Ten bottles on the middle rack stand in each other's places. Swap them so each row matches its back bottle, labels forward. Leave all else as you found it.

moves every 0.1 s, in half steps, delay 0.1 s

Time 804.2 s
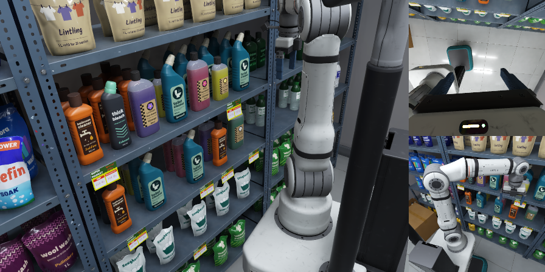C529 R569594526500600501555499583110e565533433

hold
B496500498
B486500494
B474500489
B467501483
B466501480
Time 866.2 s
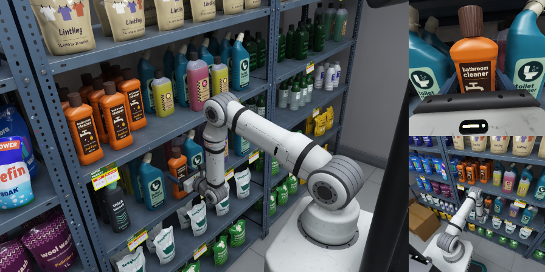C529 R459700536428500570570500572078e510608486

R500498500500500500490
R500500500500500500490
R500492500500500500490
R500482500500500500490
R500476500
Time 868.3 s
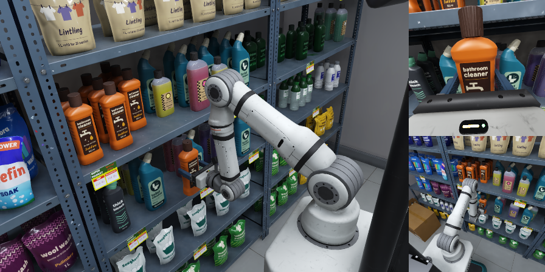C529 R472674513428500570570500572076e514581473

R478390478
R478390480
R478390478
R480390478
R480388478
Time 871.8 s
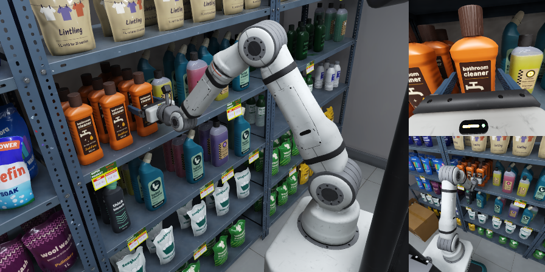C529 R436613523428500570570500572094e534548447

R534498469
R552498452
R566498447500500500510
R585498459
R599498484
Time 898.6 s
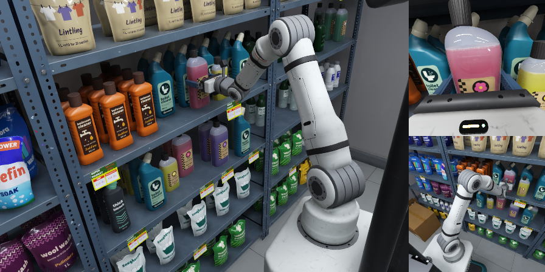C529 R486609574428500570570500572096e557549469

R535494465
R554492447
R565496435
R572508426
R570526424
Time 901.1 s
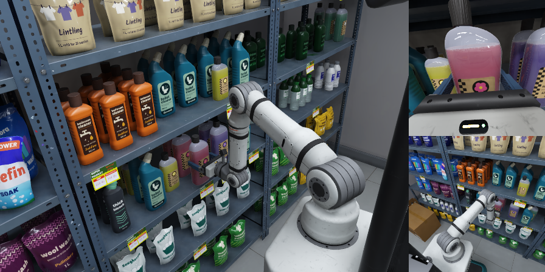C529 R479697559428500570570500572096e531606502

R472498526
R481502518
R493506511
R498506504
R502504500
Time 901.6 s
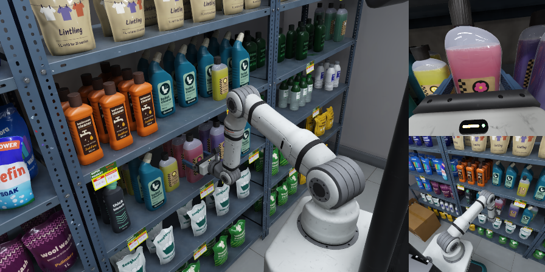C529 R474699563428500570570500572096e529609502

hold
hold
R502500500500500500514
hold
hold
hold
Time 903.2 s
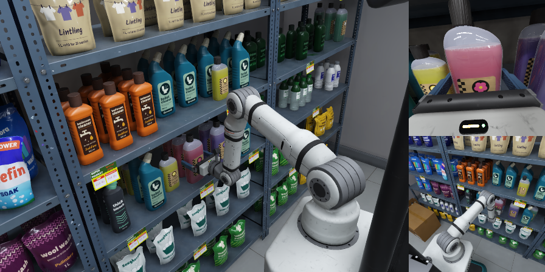C529 R474700563428500570570500572110e529610502

hold
R513500485
R530500470
R548498452
R553498440
R544498424
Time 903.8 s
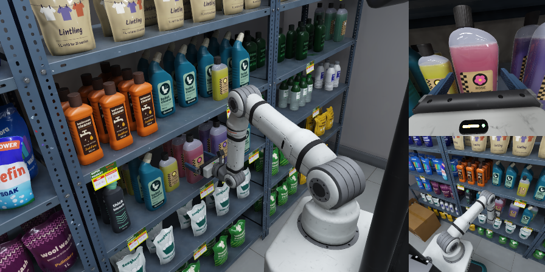C529 R481700556428500570570500572110e531608503

R525498412
R492498406
R464498407
R443498412
R431498417
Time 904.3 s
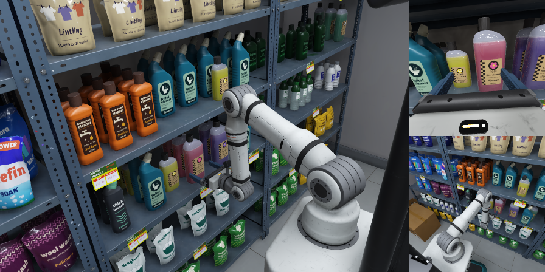C529 R481700533428500570570500572110e519607494

R425498422
R426500424
R428500428
R428500430
R433498441
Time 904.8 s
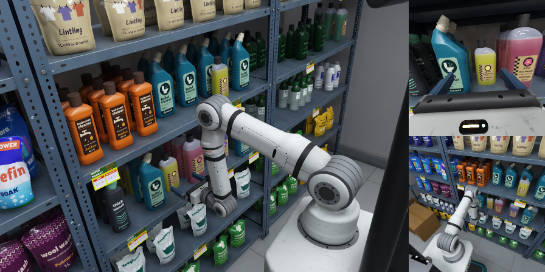C529 R464700515428500570570500572110e502607477

R440498455
R454498474
R465500489
R482500497
hold
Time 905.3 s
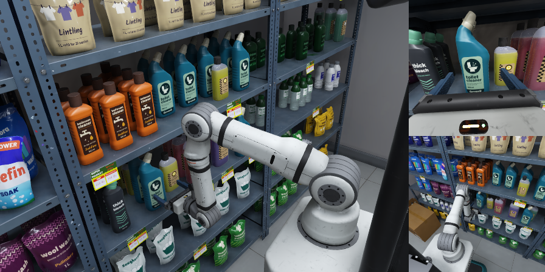C529 R449699505428500570570501572110e493607463

R500498500
hold
hold
R500500500
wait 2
R485500511
R470500523
R461502533
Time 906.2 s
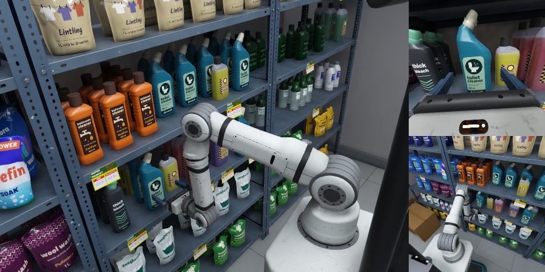C529 R447699506428500570570501572110e493607464

R459502537
R459500541
R461498539
R467498533
R472500524
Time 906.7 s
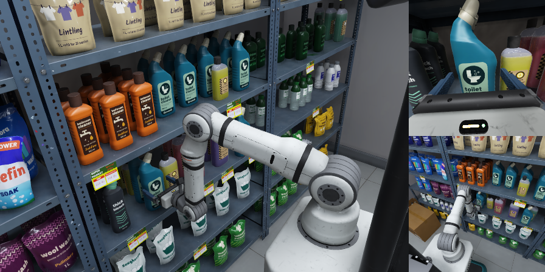C529 R437700515428500570570501572110e494609466

R480500520
R487500515
R493500509
R498500502
hold
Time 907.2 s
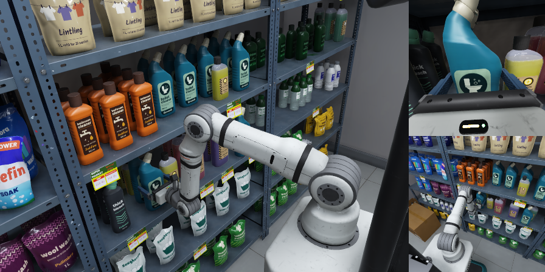C529 R432700520428500570570501572110e495610468

R502498500500500500460
R500498500500500500460
R500500500500500500460
R500500498500500500460
R502500500500500500460
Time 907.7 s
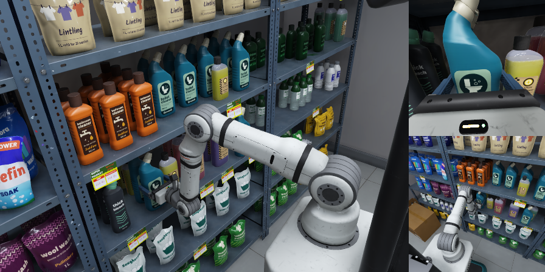C529 R432699520428500570570501572099e495610468

R502500500500500500490
R502498500500500500490
R502488500500500500490
R500478500
R500476500502500500500
hold
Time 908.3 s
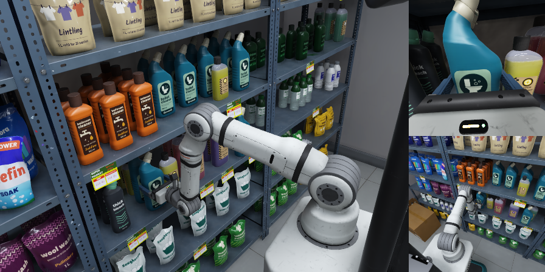C529 R432698520428501570570500572099e495608467

R500490500
hold
hold
R502494498
hold
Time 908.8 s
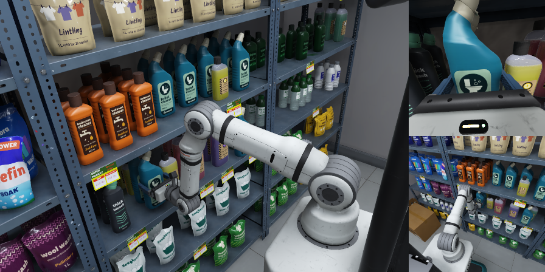C529 R432697520428500570570500572099e495607467

hold
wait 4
R519492482
R537492465
R556494445
R567492436
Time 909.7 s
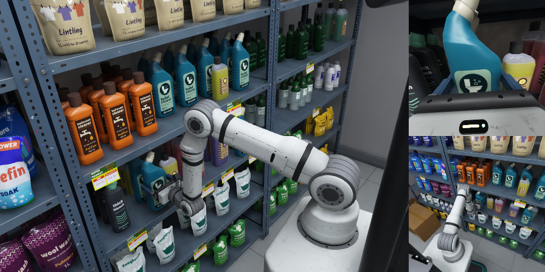C529 R437696515428501570570500572099e495606466

R579484433
R588470443
R590448471
R585426503
R573412532
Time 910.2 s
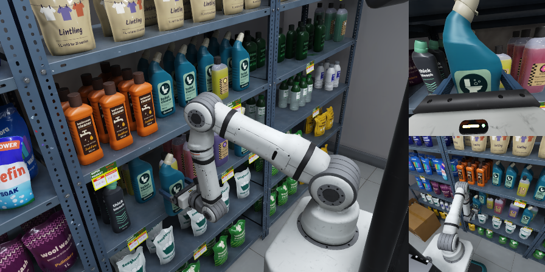C529 R460688503428501569569500572099e499595465

R564408547
R558406553
R556406554
R555406556
R555406556
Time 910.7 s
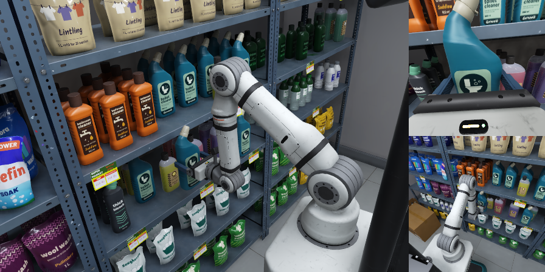C529 R474667515428501569569500572099e516576472

R555406556
R555408554
R555408554
R555408554
R555406554500502504500
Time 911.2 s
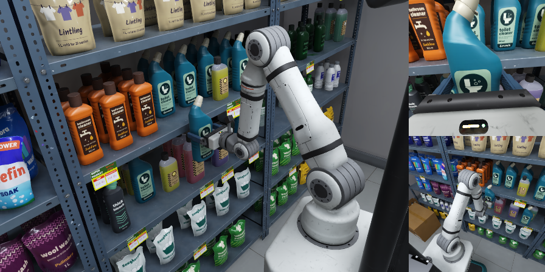C529 R490642531428501569569499572099e547553468

R555406556
R553408556
R549408558
R539410565
R522416576
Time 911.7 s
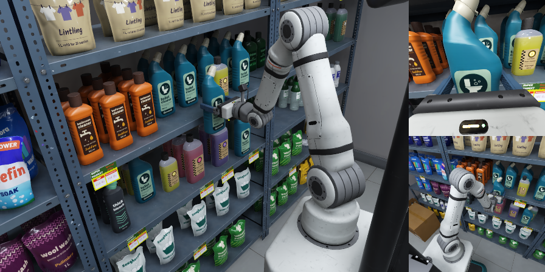C529 R502621545428500570570500572099e562543459

R491436585
R461456587
R442478577
R439490563
R448496548
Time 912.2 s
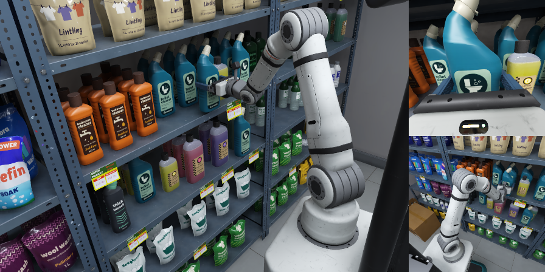C529 R494609568429500570570500571099e561546464

R457498536
R470504525
R477508516
R489512507
R496512500
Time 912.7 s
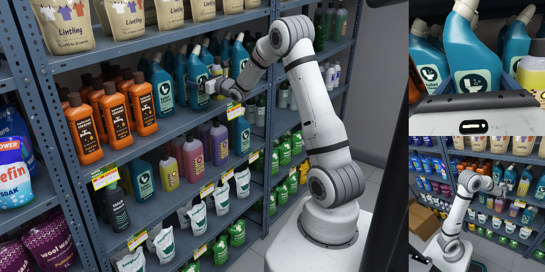C529 R486611574429500570570500571099e557550469

R500506498
hold
hold
R502502498500498500512
hold
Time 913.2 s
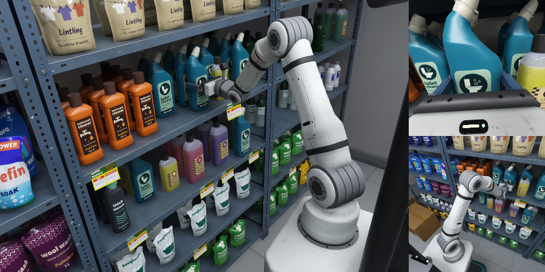C529 R486612574428500570570500572099e556551470

R502502500500500500500
hold
hold
hold
hold
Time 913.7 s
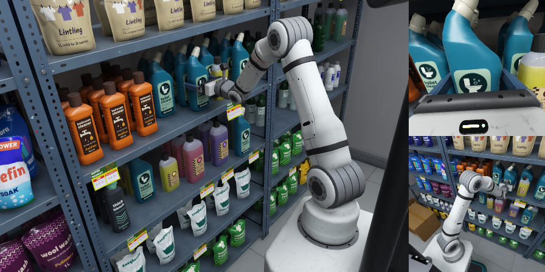C529 R486612574428500570570500572110e556551471

hold
hold
R500502500
hold
hold
hold
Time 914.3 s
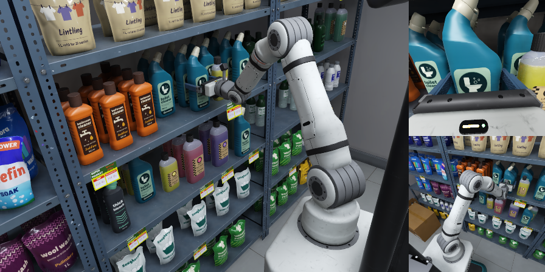C529 R486613574428500570570500572110e556551471

R513498487
R528498472
R547498456
R558498447500500500494
R573498454
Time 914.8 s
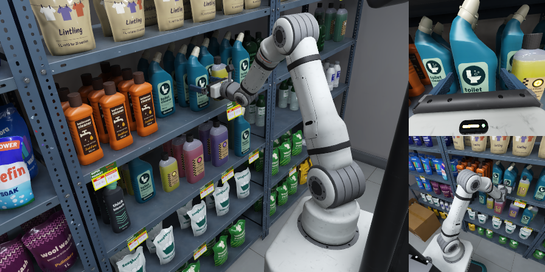C529 R493613568428500570570500572110e559548467

R586498471
R591500503
R589500533
R579500556
R570500567
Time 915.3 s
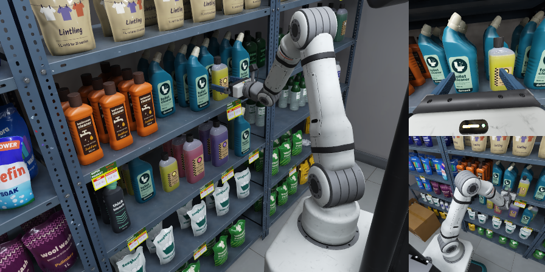C529 R517613569428500570570500572104e571545466

R555500566
R541500557
R522498544
R509500531
R501498518
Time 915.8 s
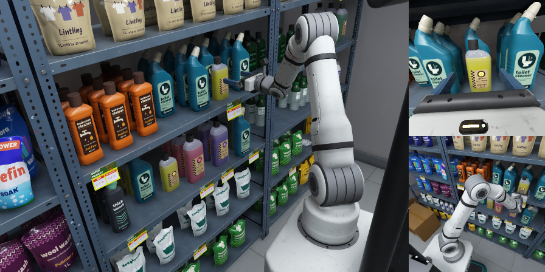C529 R526612582428500570570500572104e574549473

R499500508
hold
hold
hold
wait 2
R487498511
